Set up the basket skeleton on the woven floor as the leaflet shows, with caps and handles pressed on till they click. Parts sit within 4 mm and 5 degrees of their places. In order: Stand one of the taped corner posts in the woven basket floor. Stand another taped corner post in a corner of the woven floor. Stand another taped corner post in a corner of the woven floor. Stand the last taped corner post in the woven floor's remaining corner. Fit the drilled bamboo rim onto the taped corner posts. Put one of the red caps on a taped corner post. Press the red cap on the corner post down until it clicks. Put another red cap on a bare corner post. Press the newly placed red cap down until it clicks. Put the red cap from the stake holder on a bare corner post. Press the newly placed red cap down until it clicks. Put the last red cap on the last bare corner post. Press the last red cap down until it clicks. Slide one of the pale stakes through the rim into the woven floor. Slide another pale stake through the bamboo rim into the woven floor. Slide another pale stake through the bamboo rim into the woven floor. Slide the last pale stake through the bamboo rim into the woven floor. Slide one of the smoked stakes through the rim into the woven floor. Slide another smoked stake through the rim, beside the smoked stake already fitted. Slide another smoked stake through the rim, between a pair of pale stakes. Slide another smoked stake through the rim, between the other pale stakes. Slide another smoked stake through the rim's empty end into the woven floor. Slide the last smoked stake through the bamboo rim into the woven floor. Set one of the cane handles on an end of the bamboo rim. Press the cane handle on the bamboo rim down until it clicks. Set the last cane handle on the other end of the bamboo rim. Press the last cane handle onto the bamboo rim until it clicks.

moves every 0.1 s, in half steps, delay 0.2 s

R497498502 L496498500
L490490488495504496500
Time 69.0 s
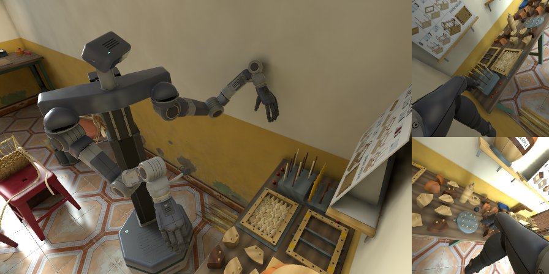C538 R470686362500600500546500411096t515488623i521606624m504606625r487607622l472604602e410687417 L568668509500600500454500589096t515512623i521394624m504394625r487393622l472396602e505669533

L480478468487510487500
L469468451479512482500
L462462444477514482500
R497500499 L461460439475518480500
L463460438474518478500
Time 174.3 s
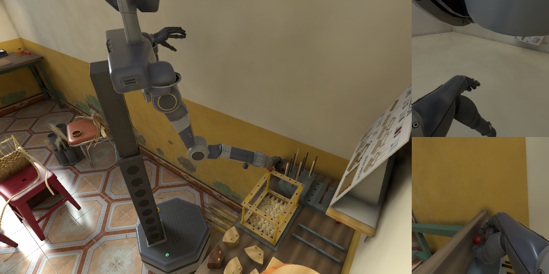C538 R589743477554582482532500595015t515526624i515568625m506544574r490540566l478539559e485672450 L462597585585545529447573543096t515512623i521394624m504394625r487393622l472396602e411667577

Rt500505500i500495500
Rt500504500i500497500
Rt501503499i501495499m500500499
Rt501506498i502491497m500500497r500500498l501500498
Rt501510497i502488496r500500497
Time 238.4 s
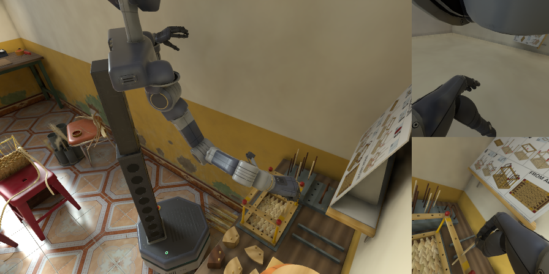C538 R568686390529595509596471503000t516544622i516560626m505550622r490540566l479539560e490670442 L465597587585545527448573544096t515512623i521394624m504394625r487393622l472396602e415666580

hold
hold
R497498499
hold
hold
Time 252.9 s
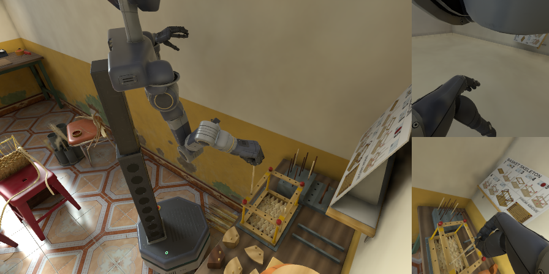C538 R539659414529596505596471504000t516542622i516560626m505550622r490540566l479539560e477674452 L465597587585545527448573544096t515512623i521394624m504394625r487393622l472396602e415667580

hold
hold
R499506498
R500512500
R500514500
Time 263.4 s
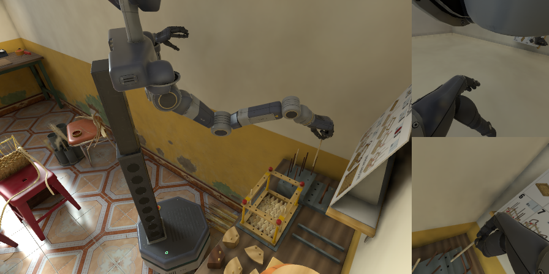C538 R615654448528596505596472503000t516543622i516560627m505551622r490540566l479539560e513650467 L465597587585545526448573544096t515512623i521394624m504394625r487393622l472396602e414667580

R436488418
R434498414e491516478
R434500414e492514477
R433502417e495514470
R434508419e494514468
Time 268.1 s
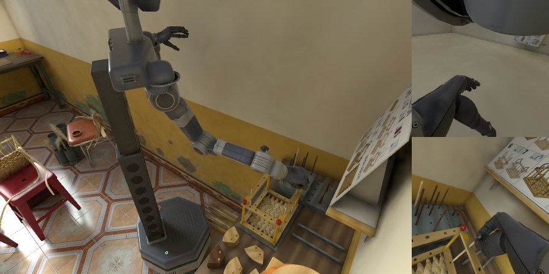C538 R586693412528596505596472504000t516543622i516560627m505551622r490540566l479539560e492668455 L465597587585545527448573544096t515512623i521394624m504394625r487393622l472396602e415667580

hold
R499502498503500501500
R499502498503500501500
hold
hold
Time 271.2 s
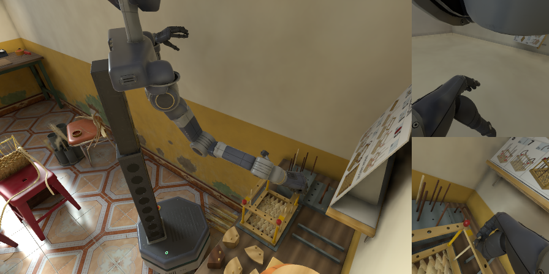C538 R586699412526596506596473503002t516539622i516560626m505551622r490540566l479539560e491669455 L465597587585545527448573544096t515512623i521394624m504394625r487393622l472396602e415667580

Rt499496501
Rt499497501
Rt499498501
Rt499498501
R499496498
R502478499t500499500
R507458503t500499500
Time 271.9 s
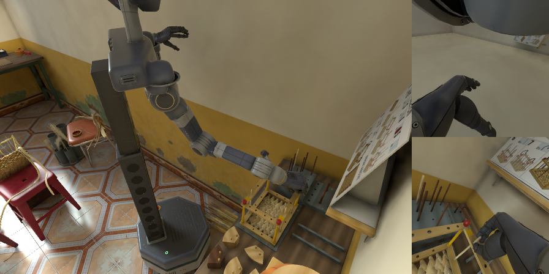C538 R586699412526596506596473503009t515531625i517560626m505551622r490540566l479539560e491669455 L465597587585545527448573544096t515512623i521394624m504394625r487393622l472396602e415667580

R515458535
R522472572
R527486592
R530494599
R528498601497500499500
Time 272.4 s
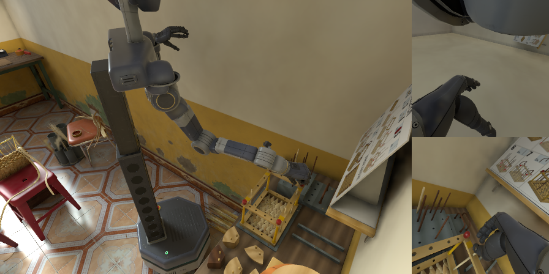C538 R592691425526596506596473503010t515530624i517560626m505551622r490540566l479539560e491668459 L465597587585545527448573544096t515512623i521394624m504394625r487393622l472396602e415667580

R528498601e494494535
R530498599e502490537
R530498599e505488535
R530498599e507484533
R529498598499498498500e510482534
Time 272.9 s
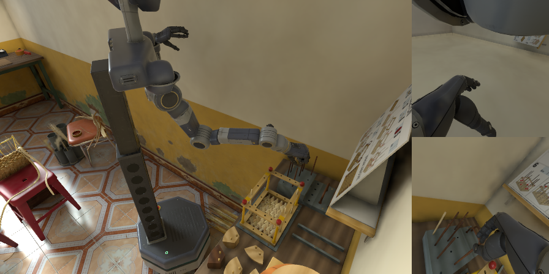C538 R600691451526596505596473503010t515530625i517560626m505551622r490540566l479539560e490666468 L465597587585545527448573544096t515512623i521394624m504394625r487393622l472396602e414667580

R525498584
R518498566
R509496537
hold
hold
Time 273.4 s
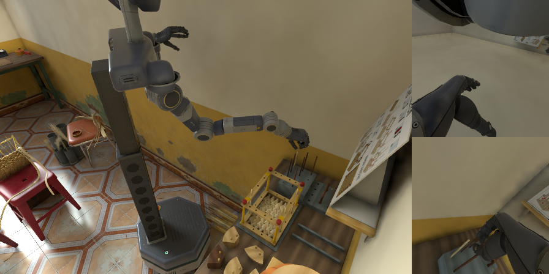C538 R607691474527596505596473504010t515530625i517560626m505551622r490540566l479539560e492662475 L465597587585545526448573544096t515512623i521394624m504394625r487393622l472396602e414667580

hold
hold
hold
R499500498
hold
hold
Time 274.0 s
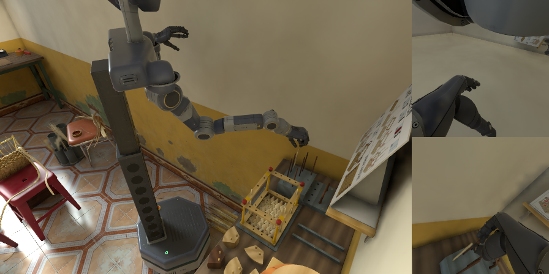C538 R607691474527596505596473504010t515530625i517560626m505551622r490540566l479539560e492662475 L465597587585545526448573544096t515512623i521394624m504394625r487393622l472396602e414667580

hold
hold
R498498497
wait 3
R501514497
R503530498
R503530498
R501524497
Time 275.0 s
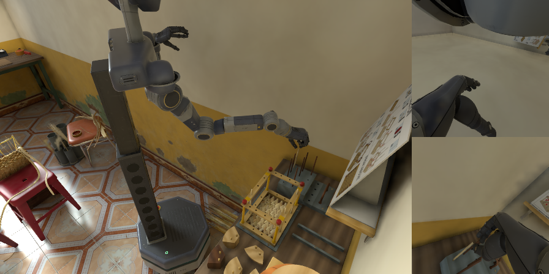C538 R608695474527596505596473504010t515530625i517560626m505551622r490540566l479539560e492662475 L465597587585545526448573544096t515512623i521394624m504394625r487393622l472396602e414667580

R497522499
R496520500
R493510500
R493504500
R496500500
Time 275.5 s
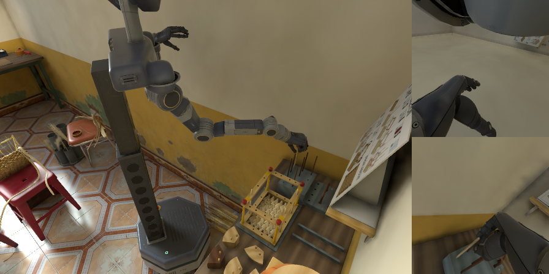C538 R607700474527596505596473504010t515530625i517560626m505551622r490540566l479539560e491663473 L465597587585545526448573544096t515512623i521394624m504394625r487393622l472396602e414667580

hold
hold
Rt499501501
Rt501508498
hold
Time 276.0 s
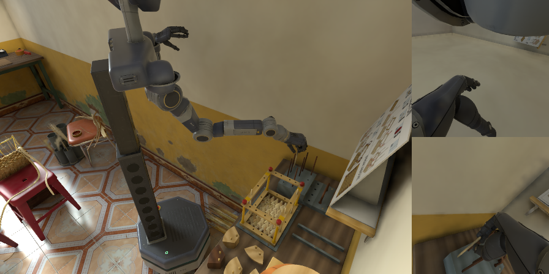C538 R607700474527596505596473504010t514530625i517560626m505551622r490540566l479539560e491664473 L465597587585545527448573544096t515512623i521394624m504394625r487393622l472396602e414667580

Rt501508498
Rt501507498
hold
Rt501506498
Rt501505498
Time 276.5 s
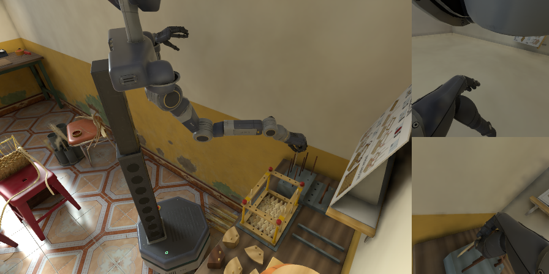C538 R607700474527596505596473504000t516542622i516561626m505551622r490540566l479539560e491664473 L465597587585545526448573544096t515512623i521394624m504394625r487393622l472396602e414667580

hold
Rt500503500i500499500
Rt500502500
hold
R496496498
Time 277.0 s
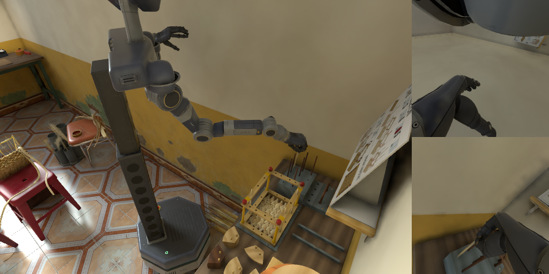C538 R607700474527596505596473504000t516544622i516561627m505551622r490540566l479539560e491664473 L465597587585545526448573544096t515512623i521394624m504394625r487393622l472396602e414667580

R496474498
R499450498
R499438498
R499434498
R499426498e517480520
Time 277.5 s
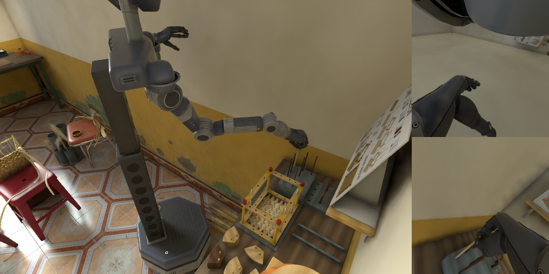C538 R607691474527596505596473504000t516544622i516561627m505551622r490540566l479539560e492663475 L465597587585545527448573544096t515512623i521394624m504394625r487393622l472396602e414667580

R499418498
R499408498
R500400496
R497396495
R492400491
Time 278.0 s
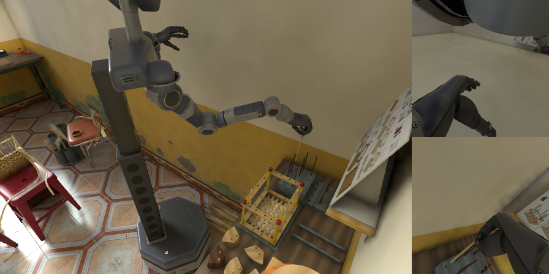C538 R607664474527596505596472504000t516544622i516561627m505551622r490540566l479539560e498656480 L465597587585545527448573544096t515512623i521394624m504394625r487393622l472396602e415667580

R471416476e518474517
R447436458
R430464445500500500500
R422488436
R418500434
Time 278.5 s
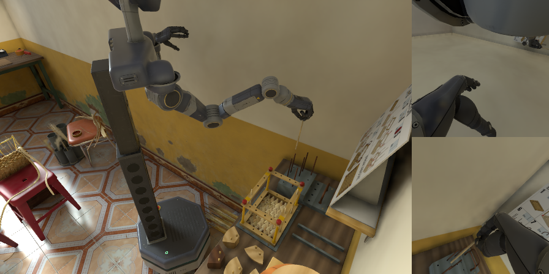C538 R597647466528596505596472504000t516544622i516561627m505551622r490540566l479539560e501653482 L465597587585545526448573544096t515512623i521394624m504394625r487393622l472396602e415666580

R417502432
R418502434e481524481
R418504434e484520482
R418504434
R420506434
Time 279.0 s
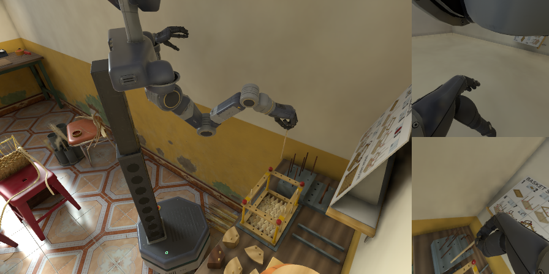C538 R574647449528596505596472504000t516544622i516561627m505551622r490540566l479539560e494660476 L465597587585545526448573544096t515512623i521394624m504394625r487393622l472396602e414667580

R431520444
R446538456
R468548473
R485546488
R495530496
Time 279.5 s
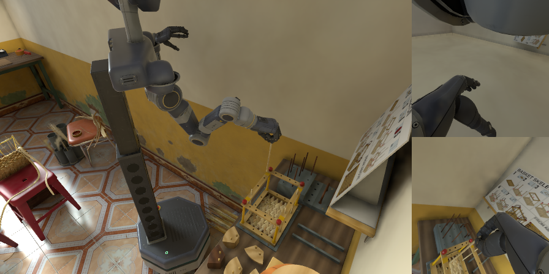C538 R558656436528596505596472504000t516544622i516561627m505551622r490540566l479539560e485668469 L465597587585545527448573544096t515512623i521394624m504394625r487393622l472396602e415667580

hold
hold
hold
hold
hold
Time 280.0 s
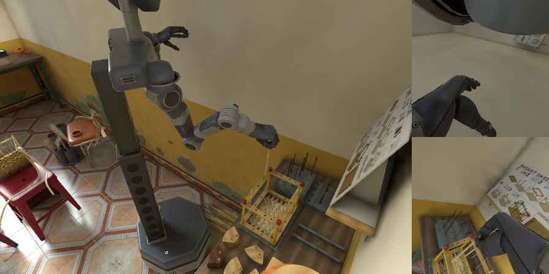C538 R558658436527596505596473504000t516544622i516561627m505551622r490540566l479539560e480670467 L465597587585545526448573544096t515512623i521394624m504394625r487393622l472396602e415667580

hold
R494500499
R493502497502500499500
hold
hold
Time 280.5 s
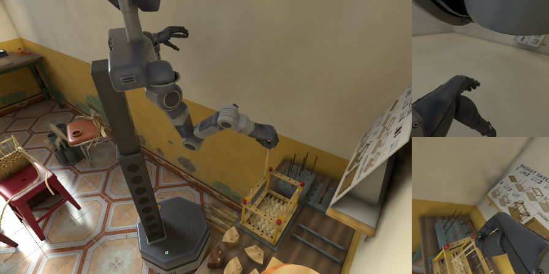C538 R557658436528596505596472504000t516544622i516561627m505551622r490540566l479539560e480670466 L465597587585545527448573544096t515512623i521394624m504394625r487393622l472396602e415667580

R497500499
hold
hold
hold
hold
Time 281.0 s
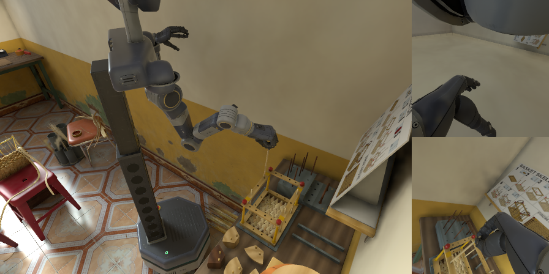C538 R557659436528596505596472504000t516544622i516561627m505551622r490540566l479539560e479671466 L465597587585545527448573544096t515512623i521394624m504394625r487393622l472396602e415667580

R499506498
R500512500
R500514500e483504499
R499516498e479506497
R498524497e470510486
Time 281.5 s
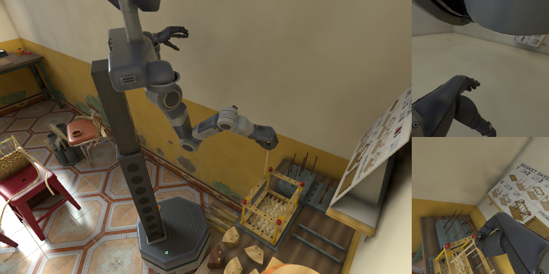C538 R557661436528596505596472504000t516544622i516561627m505551622r490540566l479539560e477671466 L465597587585545527448573544096t515512623i521394624m504394625r487393622l472396602e415666580

R498534497e456514476
R499556498e425520448
R499578498e394522404
R498588497e387508366
R498588497e405490369
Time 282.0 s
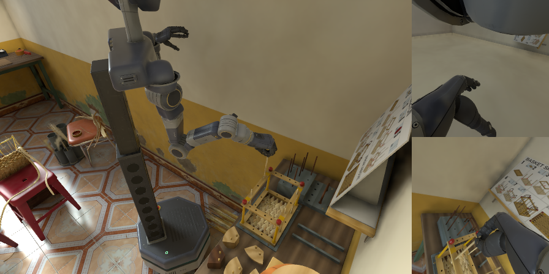C538 R558674436527596505596472504000t516544622i516561627m505551622r490540566l479539560e460676453 L465597587585545526448573544096t515512623i521394624m504394625r487393622l472396602e415667580

R500578496e436482406
R499566498502502499500e459486446
R498538501e478492473
Re493498493
hold
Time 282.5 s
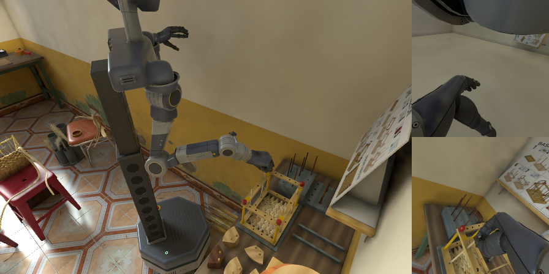C538 R557693436528596506596472503000t516544622i516561627m505551622r490540566l479539560e444673431 L465597587585545526448573544096t515512623i521394624m504394625r487393622l472396602e415667580

hold
hold
hold
hold
hold
hold
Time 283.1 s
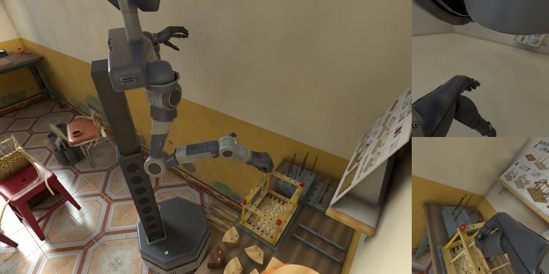C538 R557693436528596506596472503000t516544622i516561627m505551622r490540566l479539560e444673431 L465597587585545527448573544096t515512623i521394624m504394625r487393622l472396602e415667580

hold
R500500500
hold
hold
hold
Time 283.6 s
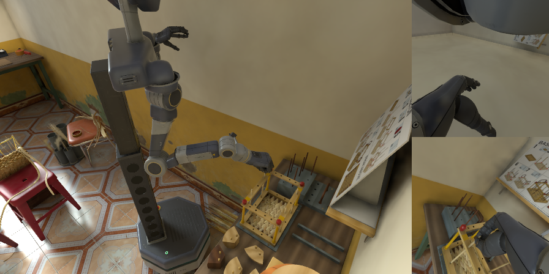C538 R558693436528596506596472503000t516544622i516561627m505551622r490540566l479539560e444673431 L465597587585545527448573544096t515512623i521394624m504394625r487393622l472396602e415667580

R497504499
R497510499
R499514498
R499516498
R499520498
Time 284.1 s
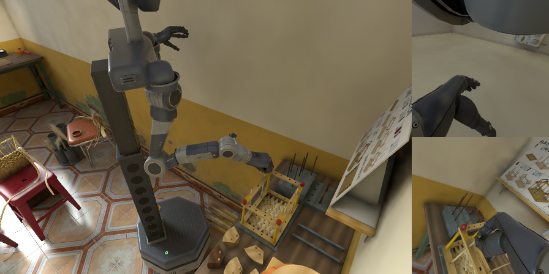C538 R557695436528596505596472503000t516544622i516561627m505551622r490540566l479539560e443673431 L465597587585545527448573544096t515512623i521394624m504394625r487393622l472396602e415667580

R499522498
R497516499
hold
hold
hold
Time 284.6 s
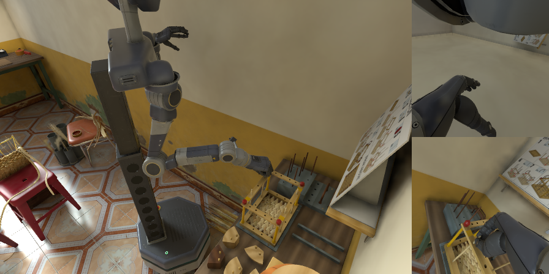C538 R557699436528596506596472503000t516544622i516561627m505551622r490540566l479539560e442672429 L465597587585545527448573544096t515512623i521394624m504394625r487393622l472396602e415667580

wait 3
Rt500496501i500501500
Rt501496501i500501500
Rt502495501i500499500
Rt501496501i499500500
Rt499496500i499500500
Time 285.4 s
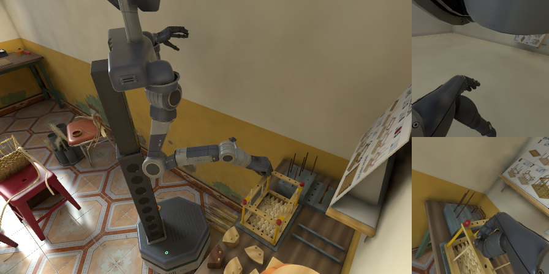C538 R557699436528596506596472503002t518539623i517561627m505551622r490540566l479539560e442672429 L465597587585545527448573544096t515512623i521394624m504394625r487393622l472396602e415667580

Rt498496500i500501500
Rt498496500
Rt498494501
Rt499494501
Rt499493501
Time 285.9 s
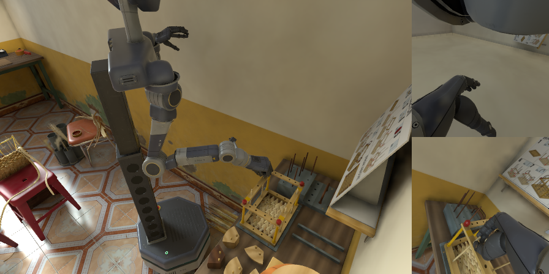C538 R557699436528596506596472503007t516534623i517561627m505551622r490540566l479539560e442672429 L465597587585545527448573544096t515512623i521394624m504394625r487393622l472396602e415667580

Rt499494501
Rt499495500
R499498498t500506500i499497499m500491487
R502486496m501490460
R505474497i499497499m501495455
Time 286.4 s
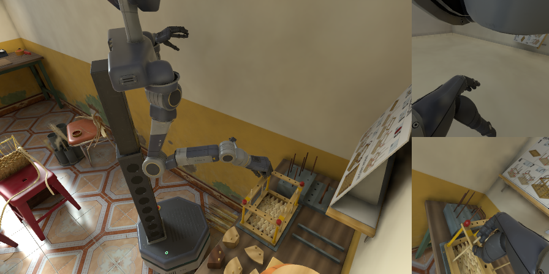C538 R558699436528596505596472503008t514529624i516559626m505545615r490540566l479539560e442672429 L465597587585545527448573544096t515512623i521394624m504394625r487393622l472396602e415667580

R503464498t500501500i499499499
R499462498t501504499i501495498m501503488r500500499l500500499
R497474499t500502500i500501500m500501497r499500500l501500500
Rt500504499i500497499r500500499l500500499
Rt501508498i501493498m500500497r500500498l500500498
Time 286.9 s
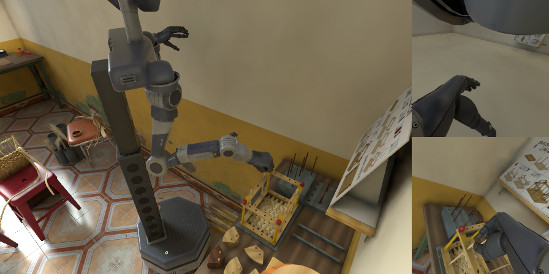C538 R558691436528596506596472503000t515535624i517555624m506543574r490540566l479539559e445674434 L465597587585545527448573544096t515512623i521394624m504394625r487393622l472396602e415667580

Rt501513495i502487495m500500497r500500497l500500497
Rt501510497i502491497m500500497r500500497
Rt500496502i499507502m500500502r500500502l500500502
Rr500500502l500500502
hold
Rm500500501r500500501l500500501
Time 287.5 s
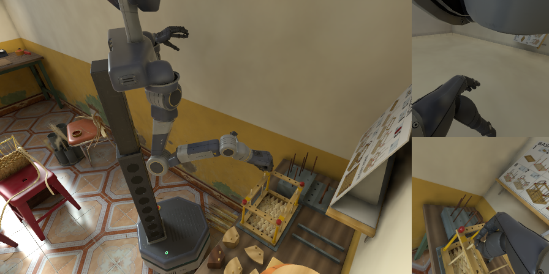C538 R558691436528596506596472503000t515539623i517553624m506544572r490540564l479539558e445674434 L465597587585545527448573544096t515512623i521394624m504394625r487393622l472396602e415667580

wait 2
Rt499494500m500497503
Rm500501506l501500500
Rm500501506
Rm500501506
Rm500499504
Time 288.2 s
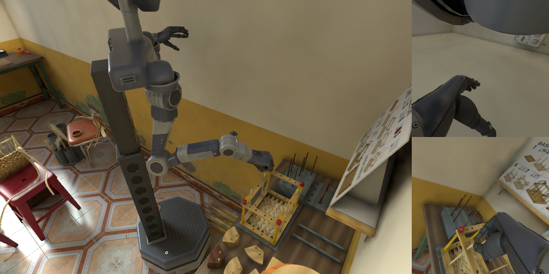C538 R558691436528596505596472503004t515531625i516558625m506543578r490540566l479539559e445674434 L465597587585545527448573544096t515512623i521394624m504394625r487393622l472396602e415667580

Rm500499504
Rm500499504
Rm500499504
Rm500499504
Rm500499504
Rm499499504
Rm499500504
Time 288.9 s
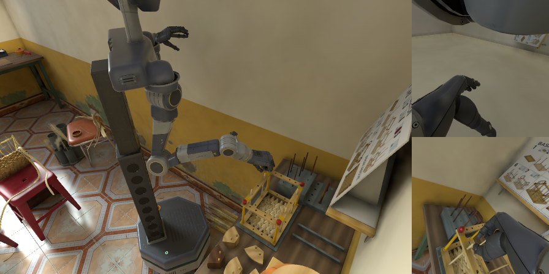C538 R558691436528596505596472503004t515530625i516558625m506541589r490540566l479539559e445674434 L465597587585545527448573544096t515512623i521394624m504394625r487393622l472396602e415667580

R503498498m500500504
R524496501m500500504
R545498507m500500504
R554504513m500500504
R566502515m500500504
R578498515m500500504
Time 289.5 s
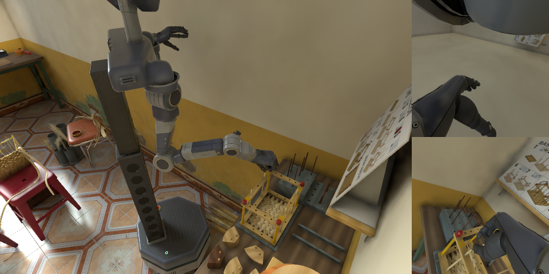C538 R567691437528596506596472503004t515530625i516558625m505541596r490540566l479539559e458676452 L465597587585545527448573544096t515512623i521394624m504394625r487393622l472396602e415667580

R590494514499498498500m500500504
R594496514m500501504
R586496512m500501504
R570496510m500501504
R542496507m500501504
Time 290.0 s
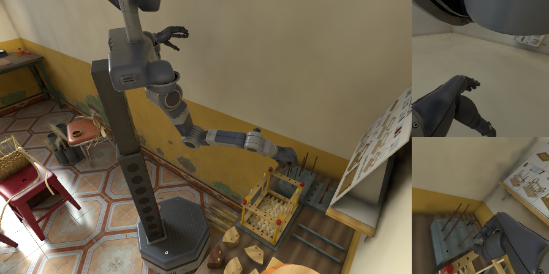C538 R589691441528596506596472505004t515530625i516558625m506541602r490540566l479539559e487666471 L465597587585545527448573544096t515512623i521394624m504394625r487393622l472396602e415667580

Rm500501504
Rm499501504
Rm499501504
R499500498500500500500m500501504
Rm500502504
